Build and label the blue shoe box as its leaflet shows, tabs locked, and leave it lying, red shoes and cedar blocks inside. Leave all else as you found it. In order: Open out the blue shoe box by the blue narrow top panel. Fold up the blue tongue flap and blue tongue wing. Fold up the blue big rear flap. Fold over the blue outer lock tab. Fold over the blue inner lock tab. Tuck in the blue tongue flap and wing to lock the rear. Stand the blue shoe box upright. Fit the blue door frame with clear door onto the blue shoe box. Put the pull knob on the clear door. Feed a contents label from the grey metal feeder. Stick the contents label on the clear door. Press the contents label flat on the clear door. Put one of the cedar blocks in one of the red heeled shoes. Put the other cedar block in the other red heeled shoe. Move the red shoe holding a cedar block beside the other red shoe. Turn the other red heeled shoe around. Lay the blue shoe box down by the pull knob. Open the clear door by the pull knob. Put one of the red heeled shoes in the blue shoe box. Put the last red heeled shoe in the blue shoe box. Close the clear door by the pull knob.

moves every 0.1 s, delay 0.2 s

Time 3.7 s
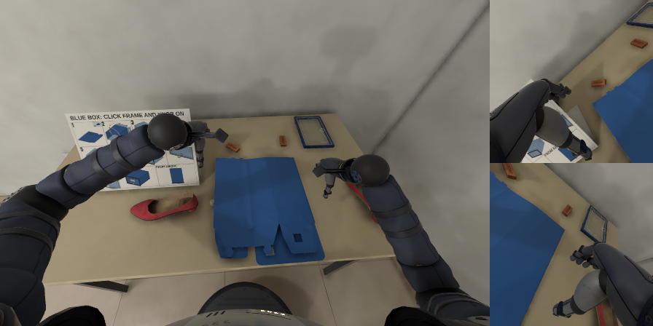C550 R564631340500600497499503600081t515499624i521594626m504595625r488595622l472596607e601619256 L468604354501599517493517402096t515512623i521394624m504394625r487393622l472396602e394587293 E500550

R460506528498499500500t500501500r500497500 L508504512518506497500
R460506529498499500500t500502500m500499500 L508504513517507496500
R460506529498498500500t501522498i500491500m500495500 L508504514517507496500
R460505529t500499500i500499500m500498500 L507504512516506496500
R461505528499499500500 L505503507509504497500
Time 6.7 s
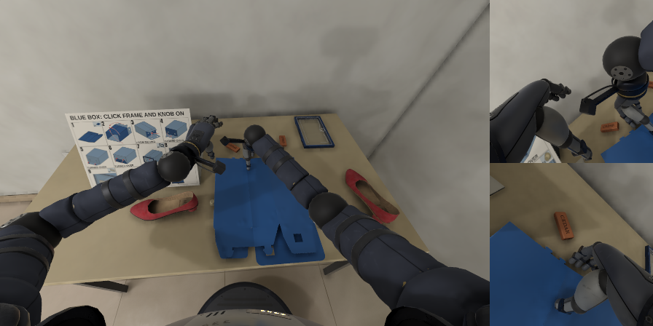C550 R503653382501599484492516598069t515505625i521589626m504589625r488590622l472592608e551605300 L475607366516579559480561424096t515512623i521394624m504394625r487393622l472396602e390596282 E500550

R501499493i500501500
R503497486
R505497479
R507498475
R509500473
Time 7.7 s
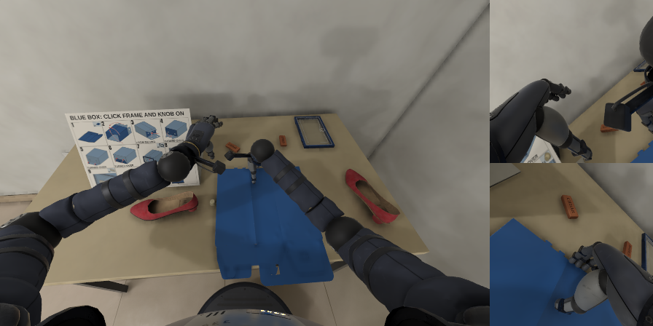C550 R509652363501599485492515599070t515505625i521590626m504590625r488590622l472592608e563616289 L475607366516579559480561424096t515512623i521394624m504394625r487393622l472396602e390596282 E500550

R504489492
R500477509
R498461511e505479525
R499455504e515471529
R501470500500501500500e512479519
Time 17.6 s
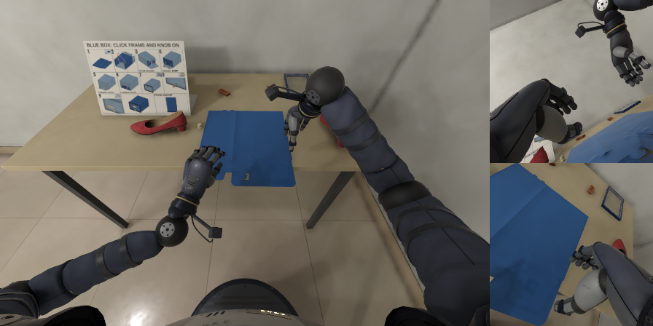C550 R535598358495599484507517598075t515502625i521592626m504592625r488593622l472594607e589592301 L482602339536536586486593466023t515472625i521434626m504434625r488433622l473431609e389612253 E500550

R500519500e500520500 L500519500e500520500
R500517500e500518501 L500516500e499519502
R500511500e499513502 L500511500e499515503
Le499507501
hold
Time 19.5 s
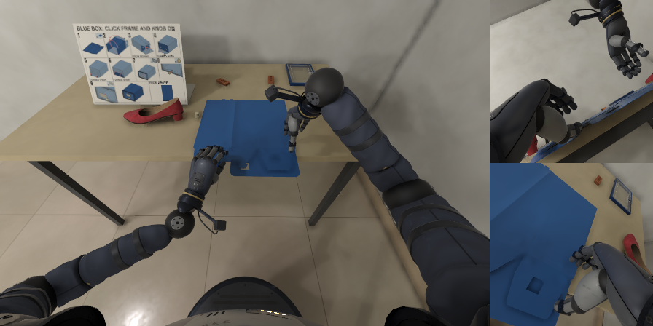C550 R535599358495599484507517598075t515502625i521592626m504592625r488593622l472594607e591590301 L483609346536536586486593466023t515472624i521434626m504434625r488433622l473431609e392614255 E500550

R498508500e506498498 L503502512t500502500
R498507499e505498498 L504501512
R499504499
Lt499503500
hold
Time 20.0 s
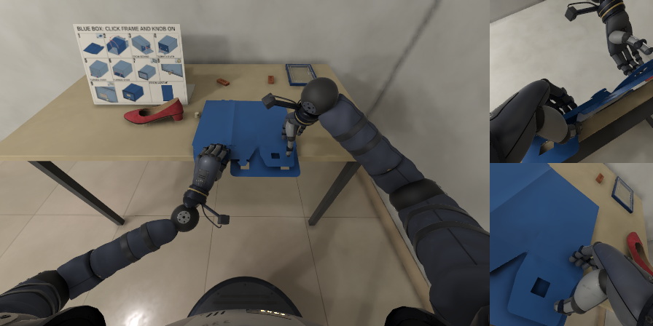C550 R534603357494599485507516599075t515502625i521592626m504592625r488593622l472594607e594589300 L485611351536536586486593466023t516472624i521434626m504434625r488433622l473431609e395616258 E500550

L500500500
hold
hold
L499501501t499502501
hold
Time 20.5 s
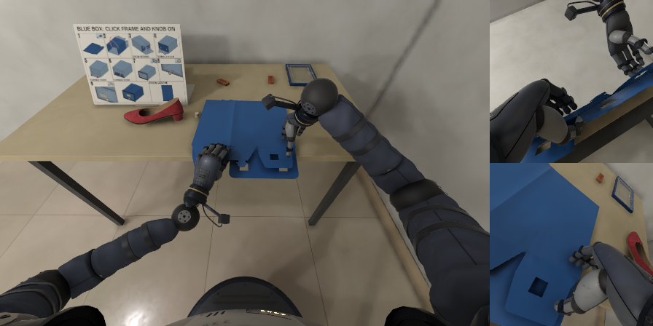C550 R534603357494599485507516598075t515502625i521592626m504592625r488593622l472594607e594589300 L485611351536536586486593466024t515473624i521434626m504434625r488433622l473431609e396616259 E500550

hold
hold
L500502499505501503500t499495500i500505500m500504500r500504500l500504500
L500503497509501506500t499494500i500506500m500505500r500505500l500505500
L500503496509501508500t499494500i500506500m500505500r500505500l500505500
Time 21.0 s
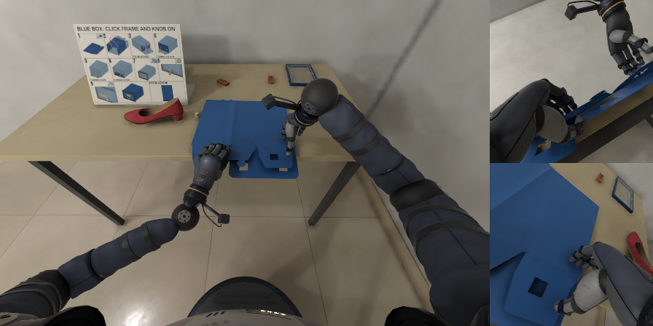C550 R534603357494599485507516598075t515502625i521592626m504592625r488593622l472594607e594589300 L485611351536536586486593467024t516473625i521434626m504434625r488433622l473431609e396616259 E500550

L500503496509501507500t499494500i500506500m500505500r500505500l500505500
L500502498506501504500t500495500i500506500m500505500r500505500l500505500
Lt500495500i500507500m500505500r500505500l500505500
Lt500495500i500507500m500505500r500505500l500505500
Lt500499500i500502499m500505500r500505500l500505500
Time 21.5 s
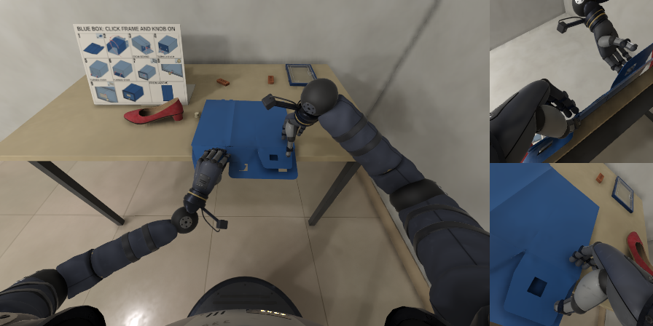C550 R534603357494599485507516598075t515502625i521592626m504592625r488593622l472594607e594589300 L484612350534527590475595481005t515463625i521444626m504442625r488441622l472440609e394615259 E500550

Lt500498499i500503499m500503500r500506500l500506500
Lt501485494i499511496m500502498r500507500l500507500
Lt503472488i498518493m500505496
L500500500t504465482i498522490m501508495
Li499523489r501506497
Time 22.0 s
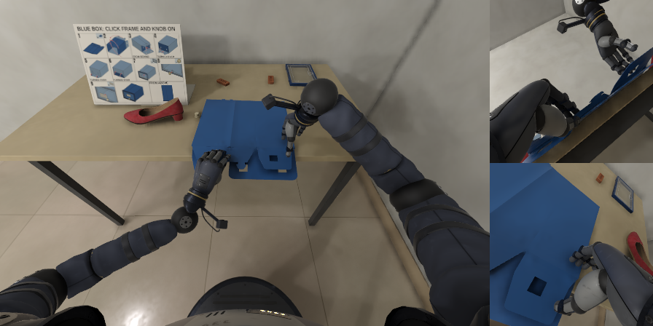C550 R534603357494599485507516598075t515502625i521592626m504592625r488593622l472594607e594589300 L485612350534527590475595481000t515460624i521446626m504447625r487450622l472449610e394615259 E500550

R501500499 L500501499t504469483r501507496
R503500495 L503501494
R504500492 L505501491t503468483r501505497
R503500494
Lt501472486i497521490m499505497r501504498
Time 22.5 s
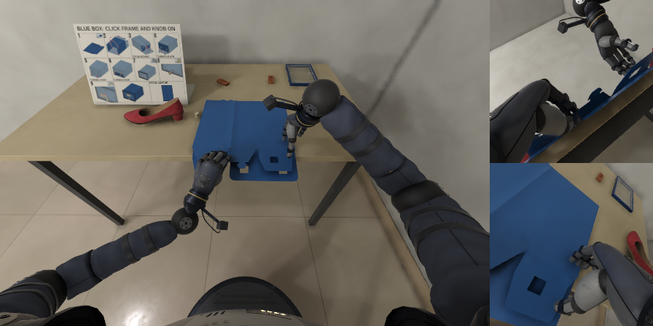C550 R535603356495599485507516598075t515502625i521592626m504592625r488593622l472594607e595589299 L485612348534527590475595481000t517458624i522446626m505448624r487452621l472451609e394615258 E500550

Lt500477489i498518492m499503498r501503499
L500500500t500477490
R499502501 Lt500475488i497519492
R497509502500499500500 Lt500477489i498518492m500503499
R496513503500499501500 L500500500501500499500t500476489i497518492
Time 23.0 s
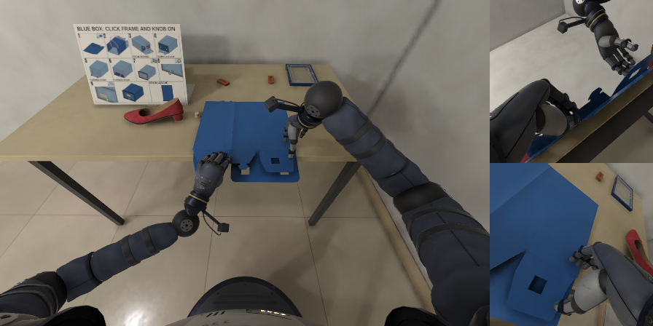C550 R535603355494599485507516598075t515502625i521592626m504592625r488593622l472594607e596590299 L486612347534527590475595481000t517459624i522446626m504448624r487452622l472451609e395615258 E500550

R499508502500499503500 L501498500504501497500t500472487i495520491m500503499r501504498
R502500501501500506500 L503495500506501496500t500468483i493521490m501504498
R504497500501500509500 L503490500506501495500t500467482i494522489r501505497
R505497500500500511500 L503487500505501494500t501469484i497523489
R506497500500500513500 L504486500506501494500t499478489i497520491m500503498r501504498
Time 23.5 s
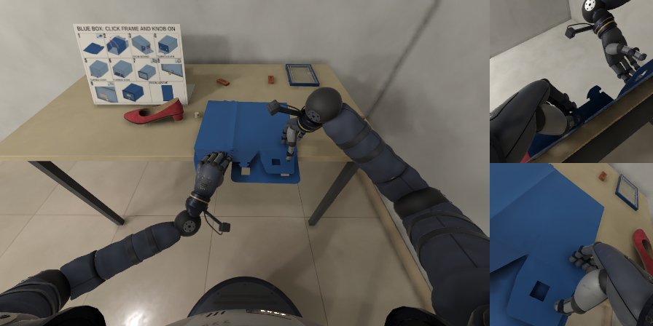C550 R535606356488598485505515599075t515502625i521592626m504592625r488593622l472594607e597592296 L486610347536519591480597487000t517458624i522446626m504448624r487452622l472451609e395616259 E500550

R506497500500500514500 L505485500506501493500t498479491m500503499
R506497499500500515500 L506483499507502492500t498479490i497519491
R507497499500500516500 L506483500507502492500t498478490i495519492m500502499
R508497500500500516500 L506483500505502492500t499475488i497519491m500503498r502506497l501501499
R508498500500500516500 L507483500503502493500t501472486i500521491m500505498
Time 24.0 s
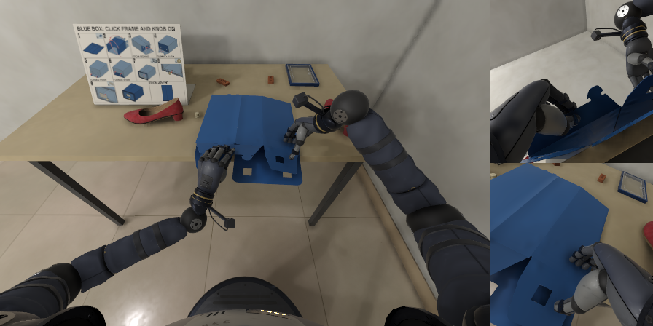C550 R537604356463592485501516599075t515502625i521592626m504592625r488593622l472594607e602596289 L489601347540504592493600499000t516458624i520447626m504448624r487451622l472450610e399617262 E500550

R507499500500500516500 L509483500502502495500t501469483i497523489m500506497l502502499
R508499500500500515500 L510484500501502497500t501468483
R508500500500500515500 L511486500501502498500m500505497
R507501499500500516500 L513487500502502498500
R507502499500500516500 L514488500502502498500
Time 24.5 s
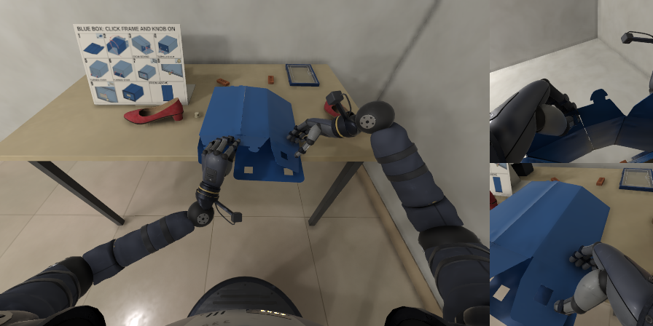C550 R540602356438577486496515599075t515502625i521592626m504592625r488593622l472594607e607601279 L494592347543496590501600504000t516458624i521447626m504448624r488451622l472450609e403618266 E500550

R506503499499499514500 L515489501502502499500
R505504500500499510500m499501501 L516490501501503499500
R504504499501500506500 L517492501501503498500
R501505498502503503500m499502501 L517493501
R499506497503506501500m499503501 L517495501
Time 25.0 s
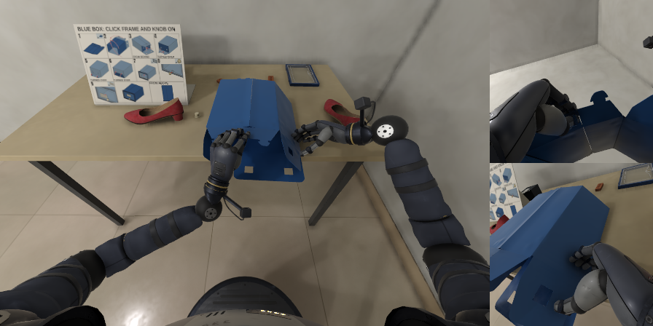C550 R544601356421561487493512599075t515502625i521592626m505591625r488593622l472594607e608607271 L500586347545493589503600507000t516458624i521447626m503448624r488450622l472450609e408619270 E500550

R498507496503507500500 L517495501
R497507496502507500500i499498500 L517496501
R496507498500507500500i499496500e501503491 L517498501m501504498r501507496
R496506498499506499500t500499499i499496500m500501499 L516499501
R495505498498505499500t500509500i499492501m500498499 L513500501
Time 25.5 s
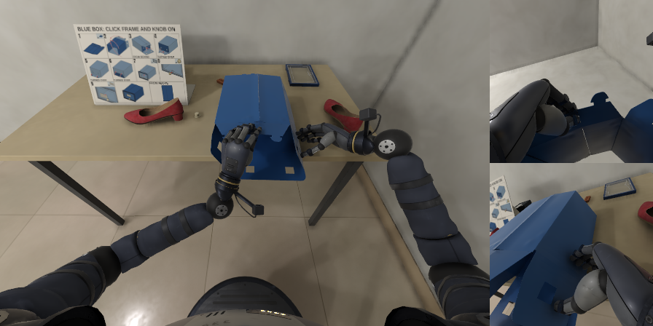C550 R546601356419558505508503600078t515502625i522596625m504594626r488593622l472594607e609610263 L508582347546491589504600508000t515459624i521448626m503448624r488450622l472449609e415621272 E500550

R495505498497503500500t501520500i499486502m500494500 L511501501
R495506499497501500500t501522500i499483502m500492500 L508502501
R494506499497500499500t501508500i499487501m500496500 L506503502
Rt500495500i500491501m501500500
Rt499483500i501497500m500502500r500497500l501497501
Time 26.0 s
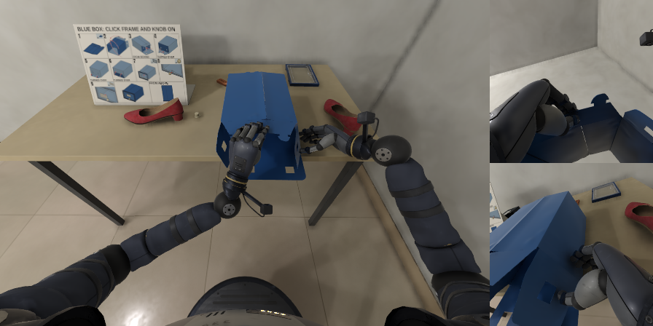C550 R547602356420558514518503598054t516521625i521593625m504588625r488593622l472594607e609611260 L513581347546491589504600508000t515459624i521448626m504448624r488449622l472449609e420622274 E500550

Rt499483500i501501500m500505500r500501500l501500500 L502502500i498520490m500504499l501504499
Ri501502500m500504500r500501500
Rl500501500
R496502499499502500500l499501500
R493502497500509500500 L502503500
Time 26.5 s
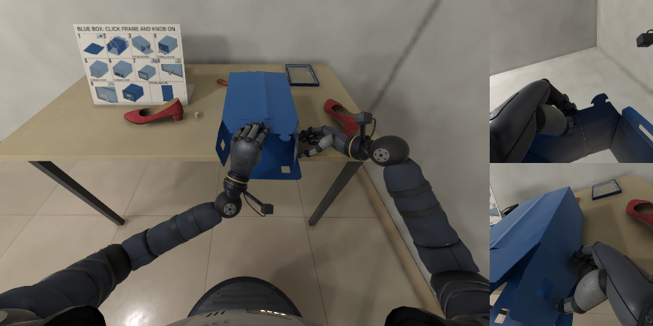C550 R546602355420558512518504598075t515503625i521593625m504592625r488593622l473594607e609611260 L514581347546491588504600508000t515459624i521448626m504448625r488449622l472449610e420622274 E500550

R491502495500514499500 L503503500
R490502495500517499500 L503502500
R490502496500517500500i500497500 L503502500
R491501498500517500500 L503502500
R491500500499518500500i500496500 L503502500
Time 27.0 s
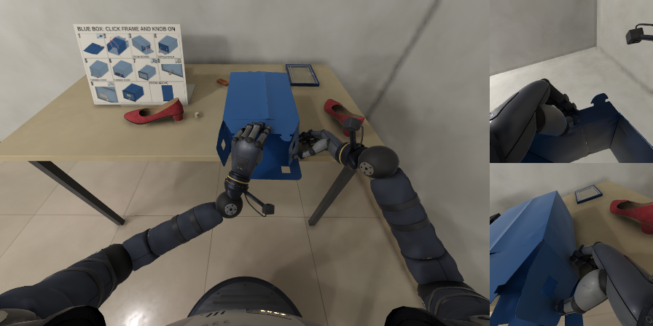C550 R543603354425559531540503592077t515502625i521595625m504592625r488593622l472594607e604616257 L514581347546491588504600508000t515459624i521448626m504448625r488449622l472449610e421622274 E500550

R491500501499518500500i500496501 L503502501
R491500501499518500500i500496501
R491500502499518501500i500495501
R490500503500517501500 Lt504468483l501504498
R491500504500517500500
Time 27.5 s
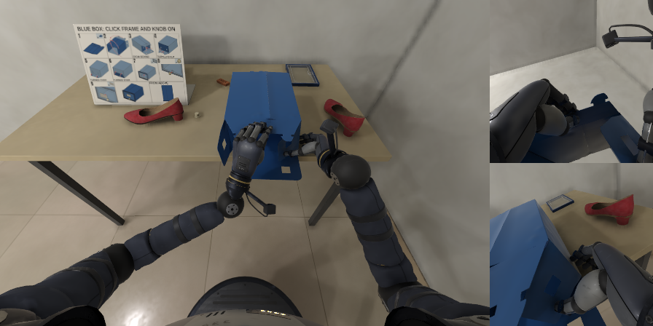C550 R540603355439559553568504573076t515502625i521594625m504592625r488593622l472594607e588625258 L515581347546491588504600508000t515459624i521448626m504448625r488449622l472449610e421622274 E500550

R491500504499518500500i500495500e472504515
R491500504499518500500e480499519
R491500505500518500500e485495521
R491500506500518500500e487493522
R492500506500518499500e483493522
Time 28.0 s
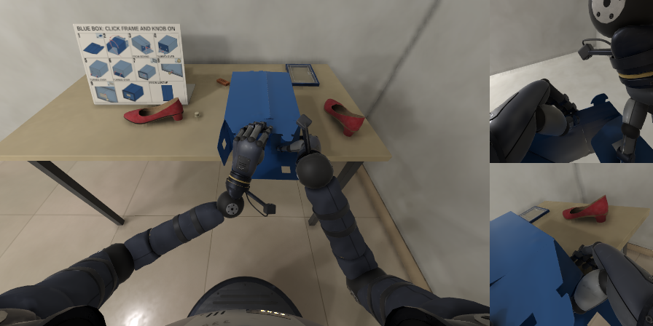C550 R537603358460559570588505546076t515502625i522593625m504592625r488593622l472594607e573628265 L515580347546491588504600508000t515459624i521449626m504448625r488449622l472449610e422622274 E500550

R492500506500518499500i499495501e477495519 L501502500
R493500505501514500500
R495499503500507500500
R497500501500501498500 L499502500498501499500
R496502500502499494500m500498500 L494501500495501499500
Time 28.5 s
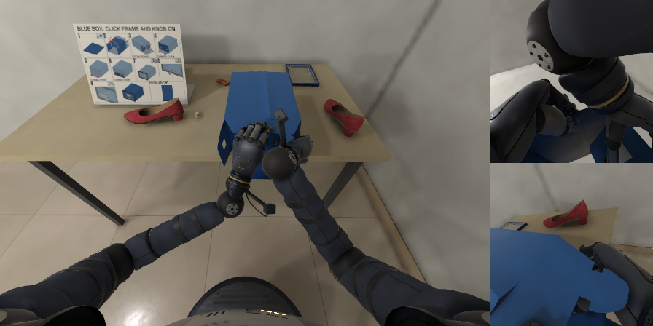C550 R535603361483558579598503518076t514502625i521592625m504594625r488593622l472594607e564625274 L515581347546491588504600508000t515459624i521449626m504448625r488449622l472449610e422622274 E500550

R495504499503498491500 L490501500493501499500i498518491m501503499l501505498
R495504499503498491500t501499499m500498500 L488502500493501499500
R496503499502498493500 L491502500494501499500
Rt501500500
Ri500497500 L499502500
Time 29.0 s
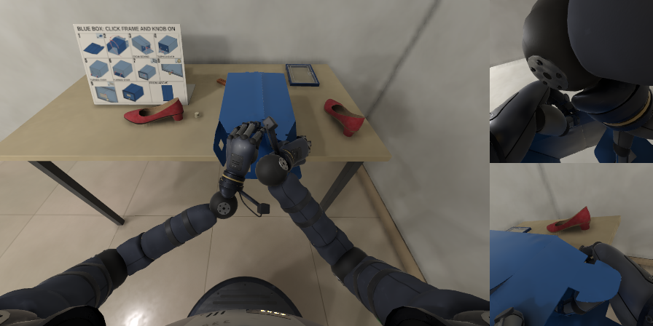C550 R534605360489557581597490520076t515501624i521591626m504593625r488593622l472594607e565625274 L511581347546499589503600500000t515460624i522449625m505448625r488449622l472449610e419623271 E500550

R499500501500500500500
Ri500498500m500501500
R500500499t500502500m500497500r500498500l501498501 L500501500499500499500t503471487i497515493m500502499r501507496l500504499
R506494486502499499500t500511500i500499500m500489500r500489500l501490502 Lt501487496i498506498m500501500r500503499l500502499
R514488469503497497500t500512500i500501500m500488500r500488500l500489502e523504484 Lt500501500i501500500m500499500r500499500l500499500
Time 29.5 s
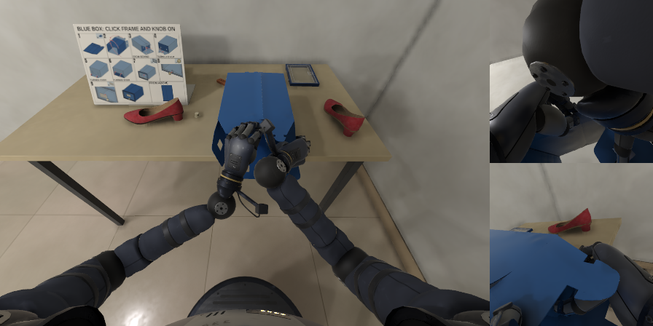C550 R533605360490557581597488521075t515501624i521591625m504592625r488593622l472594607e565625274 L510581347546500589503600498000t515460624i522449625m505448625r488449622l472449610e418623270 E500550

R516489467506494494500t500511500m500488500r500488500l500488500e527507473 Lt501502500i502498500m500498500r500498500l500498500
R513495475509491491500t500510500i500501500m500488500r500488500l500489500e528507466 L500500499t500502500i501497500m500497500r500497500l500497500
R509499481510490489500t500510500m500489500r500488500l500489500 L499500496t500503500i501496500m500496500r500496500l501497500
R507500484510489489500t500509500m500495500r500495500l500495500 L497500491t500509499i500488500m500490500r500488500l500489500
R507501485510489489500t500502499i500497500r500503500l500503500 L497500487t500511499i500486500m500488500r500489499l500486500
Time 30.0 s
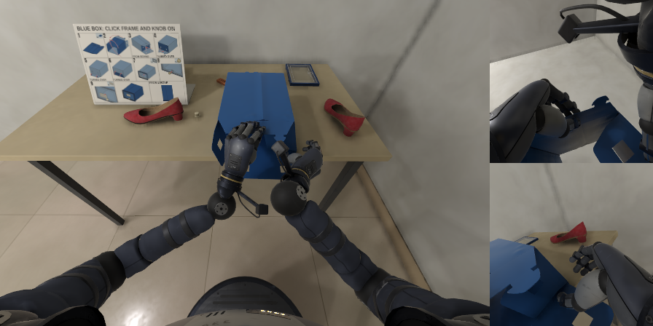C550 R540600347486550586592475529051t515517625i521592625m504574626r488575622l473576609e576628263 L510581347547501588504600497003t515464625i522447626m505445625r488446622l472446610e418623270 E500550

R508501485510489489500t501521494i500484500m500493498r500503500l500503500 L497500487i499489500r500490499l500490499
R507501485510489489500t499503500i500495500m500498500r500497500l500497500 L495500487500500501500m500495500l500493499
R507501486510490490500i500492500r500495500l500496500 L491501485i499498500r500497500l500496500
R507502486510490490500i500488500l500496500 L488503484499500501500
R507502486510489489500i500488500e539470485 L487503483499500502500
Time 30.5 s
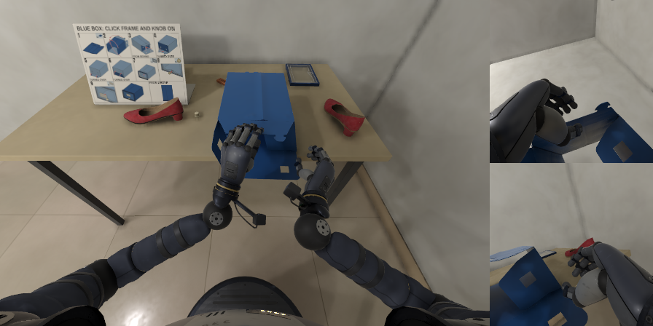C550 R543600339477537590577450540029t515531623i521582626m504567625r488571622l472573609e599622249 L508581340547501588503600497027t515474624i522432626m504432625r488432621l473431609e415624265 E500550

R507501486510489489500t501506498i500497499m500498499 L486503485500501502500
R507501486510489489500t500499500i500499500m500500499 L484504487500501502500
R507502487510489489500i500497500m500501500 L481505488499501502500
R507503489510489490500t500496501m500501501 L479506489499501502500
R505504491510489490500 L479507491499502502500
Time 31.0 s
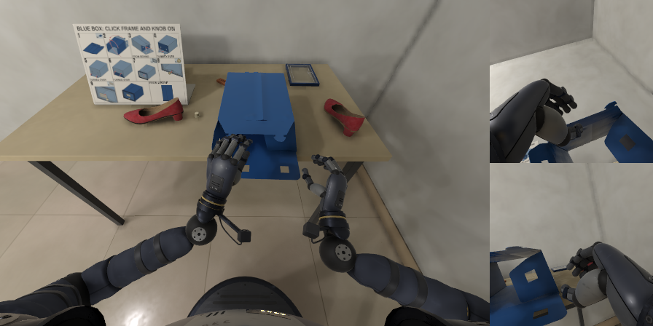C550 R546601331465526590556428542027t515528624i521572626m504568625r488569622l472571609e619606240 L500583332547504588499600496028t515475624i521432626m504432625r487431621l473429610e405622258 E500550

R504505492510489489500 L478507494499503501500
R504507494510489489500 L477508498500503501500
R504508496510490490500e511480508 L477509500500503501500
R503508497510490490500e508484509 L477509502499503500500
R502508498510489489500e505489505 L478508503499503500500
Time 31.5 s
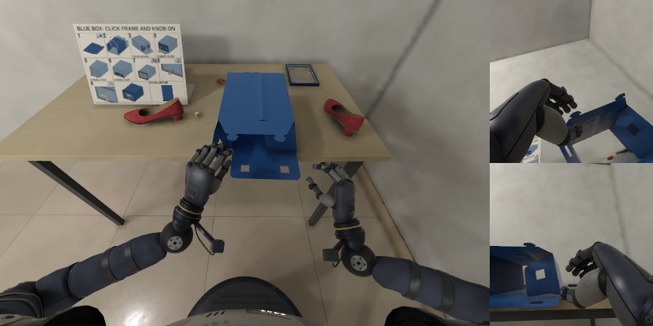C550 R549603326450517585531412536028t515526624i521568625m504568626r488569622l472571609e629592238 L488588328551506586496600495028t515475624i521432626m504432625r487431621l473429610e390613253 E500550

R502509498509489489500 L479508505499503500500
R502509499509489489500 L480509507499503501500
R500508500509490491500e502492513 L483509508500503501500
R499508501508492492500e503487524 L487507508500502500500
R499507502507493492500e503483530 L490506509499502500500
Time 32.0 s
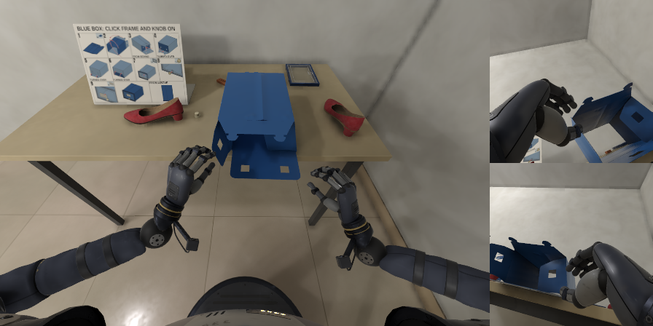C550 R549608325437514576505403522028t515526624i521568625m504568626r488569622l472571609e632586242 L476592331556508582495600493028t515475624i521432626m504432625r487431621l473429610e379602252 E500550

R493509508506493493500e498492530 L495505514
R485511516506494494500e492503530 L501504520
R480510519504496496500e489510526 L504504524
R482506518 L504504524
R489502510 L502502514
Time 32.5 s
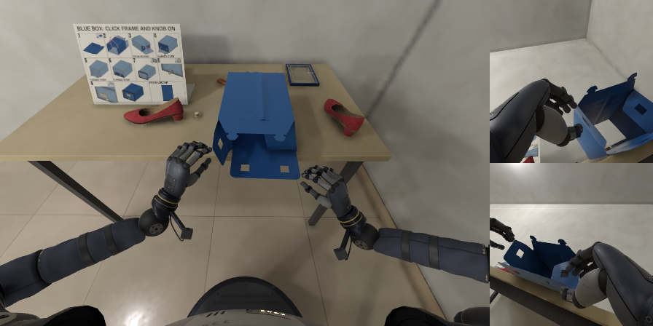C550 R544613329429513570491401509028t515525624i521568625m504568626r488569622l472571609e631582257 L473595339559509581495600493028t515475624i521432626m504432625r487431621l473429610e378600255 E500550

R496500503 L501501504
hold
hold
R501500502t500503500i500496500m500496500r500496500l500496500 L500500502
R501500503t500505500i500495500m500494500r500494500l500495500 L500501504
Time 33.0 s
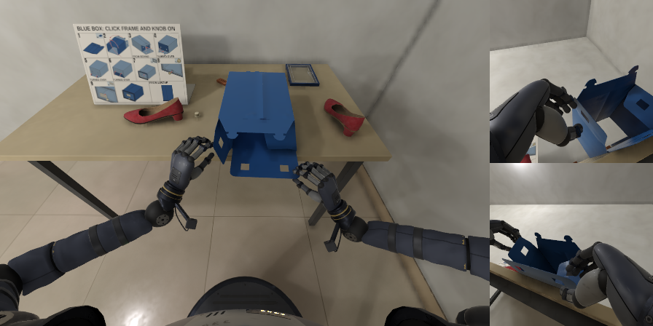C550 R540614333429513569490401509028t515525624i521568625m504568626r488569622l472571609e628585262 L474596344558509581495600493028t515475624i521432626m504432625r487431621l473429610e381602259 E500550

R501500504500501500500i500495500m500494500l500495500 L500501504500501500500
R501500504t500504500i500494500m500494500r500494500l500494500 L500501504
Rt500504500i500495500m500494500r500494500l500494500 L500501504
Rt500504500i500494500m500494500r500494500l500494500 L501501504
Rt500504500i500494500m500494500r500494500l500494500 L501501504
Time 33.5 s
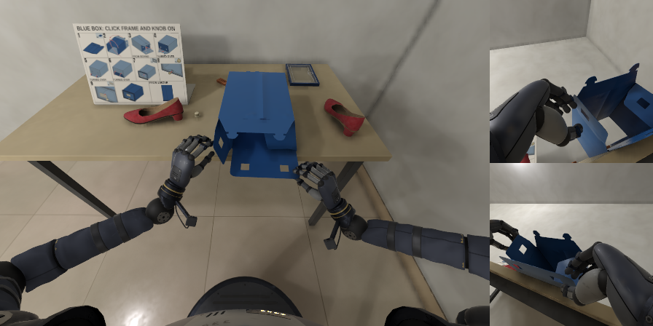C550 R541614335430514570490401509015t515531624i521561626m504560626r488561622l472563609e627585262 L474597346559509580495600493028t515475624i521432626m504432625r487431621l473429610e382602260 E500550

Rt500504500i500494500m500494500r500494500l500494500 L501501504500501500500
Rt500504500i500494499m500495499r500494500l500495500 L501501504
Rt500505500 L502500503
R500500500500499500500t500505500i500497500m500499499 L511497499500498500500
R501500500t501512496i499494498m500496498r500495499l501495500e500495506 L521494495500496500500
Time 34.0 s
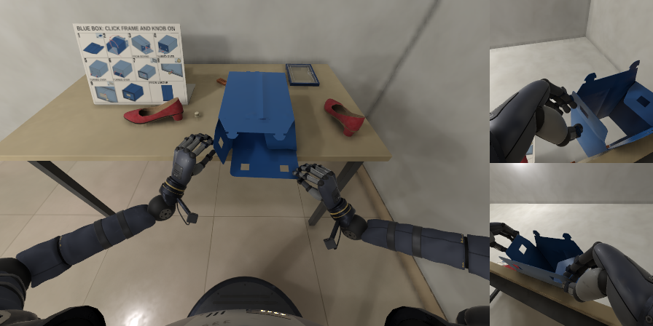C550 R541614335430514570490401509001t515537625i521552625m504552626r487552622l472554610e627585262 L475597348560509580495600493028t515475624i521432626m504432625r487431621l473429610e383602261 E500550

R501500501500498500500t503523489i499487494m500492496e500490512 L523494495500496500500
R501500501500497500500t504532482i498481490m501489494r500497500e499487516 L519495498500496500500
R501500501500497500500t504531483r501496498e498485518 L517496500500495500500
R502500501499498500500t504531484m501489495r501495497e497485518 L516496502500495500500
R502500501499498500500r501494497e497486517 L514496504500496500500
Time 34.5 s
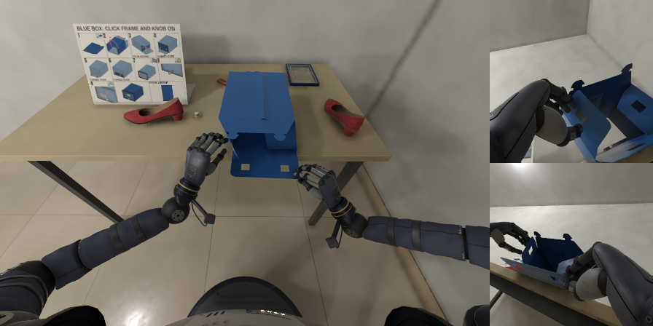C550 R541614335427513567490401509000t516540624i522551625m504551625r487548622l473549610e627582267 L485595347554509583495600492028t515475624i521432626m504432625r487431621l473429610e390610262 E500550

R502501501500497500500r501495498e496487517 L513497507500496500500
R501501501e496489515 L512497510500496500500
R501501501e497491511 L510497511500497500500
R500500500499499500500 L505498507
R500500500
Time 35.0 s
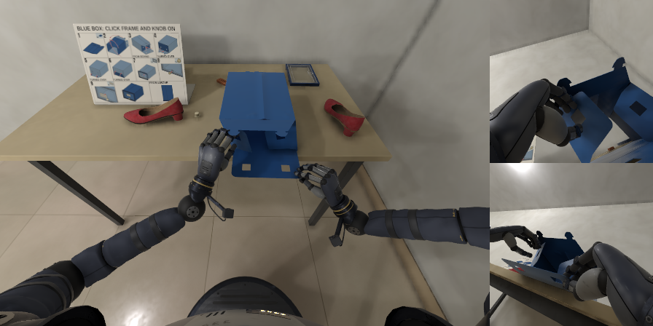C550 R542614335425513565490401508000t516540624i522551625m503551625r487547622l473549610e625574276 L492593351547509588496600492028t515475624i521432626m504432625r487431621l473429610e400617263 E500550

hold
hold
R499496500494503500500t503532484i497482491r502494497 L501500503500502500500
R499491500489506500500 L501500505500503500500
R499486501485505500500 L501500505500503500500
R500484502483502500500 L501500505500503500500
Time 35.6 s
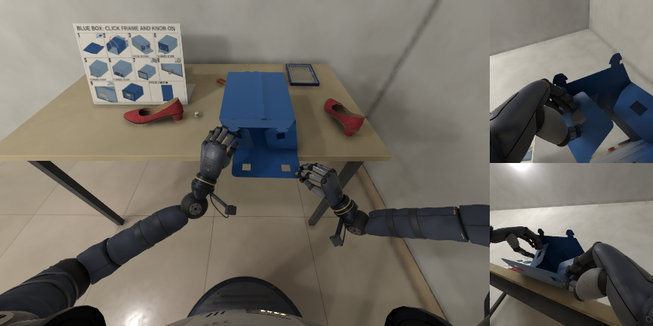C550 R542613335426515565490401512000t516540624i522551625m503551625r487548622l473549610e626572276 L493593352548509587496600492028t515475624i521432626m504432625r487431621l473429610e402617265 E500550

R500486503485500500500e509479490
R500489503488500500500e501473506
R499490502489501500500e495465518 Lm499499501
R499491502490501500500e495469515
R499494502493501499500e499484503
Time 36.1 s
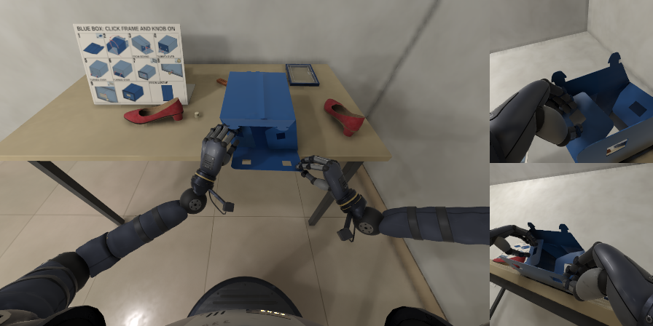C550 R542607337429533562491408538000t515539624i522550625m503551625r488547622l473549610e630562272 L493593354551509585495600492028t515475624i521432626m505432625r487431621l473429610e401616268 E500550

R499496501495501499500e502493497
R497497501495500501500e504505490
R493497501495500502500e509521478
R498497501496500501500e513528466
R504496502496500499500e511524465
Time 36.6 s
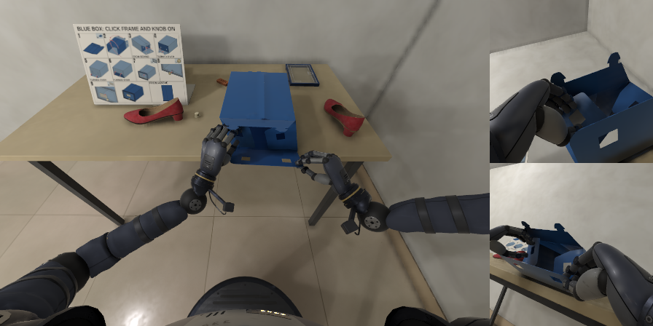C550 R541604337430540559491413549000t515539624i522550625m503551625r488547622l473549610e630554273 L494593354551509585496600492029t515475624i521432626m504432626r487431621l473429610e401616267 E500550

R503496502495500499500e507520471 Lm501500500
R502495502495500500500e503518477 Lt500500501
R505494504493501500500e503513478 L494501497
R505489509488501500500e504504483 L483501490
R502486510484501500500e503496492 L476498484
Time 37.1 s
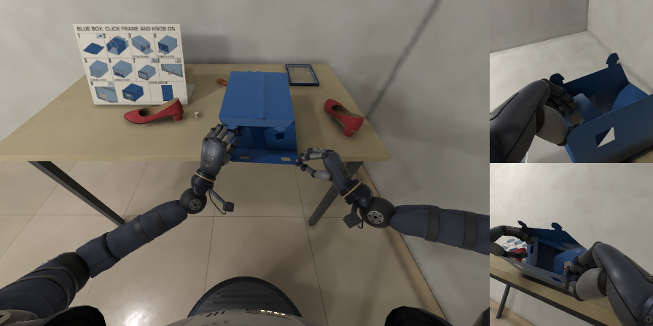C550 R541602338430546555491418557000t515539624i522550625m503550625r488547622l473549610e635567257 L494593354551509585496600492027t515474624i521432626m504432626r487431621l473429610e401616267 E500550

R500487510484501500500e502491500 L475496482
R500488510485501500500 L477493481
R501490510485501500500 L482491482
R500492509486500500500 L486489484
R500492509487500499500i497482491m502489494r499500500 L488488486
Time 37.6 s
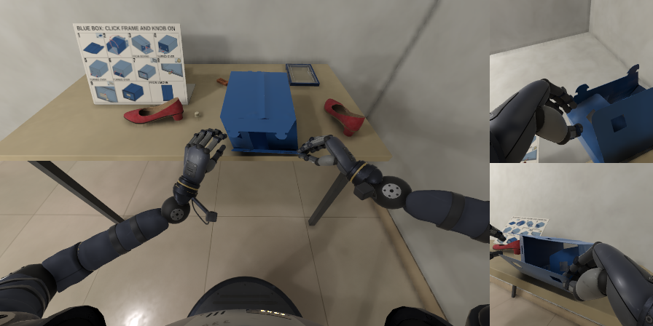C550 R542596343431559543492436576000t515539624i522550625m503550625r488546621l473549610e636565254 L482591346551509585495600492028t515474625i521432626m505432626r487431621l473429610e389610259 E500550

R500492510487501499500 L492492491
R501493510487501499500
R501494511487501499500
R500494513486501499500e493468518
R499495513484500499500e490463520
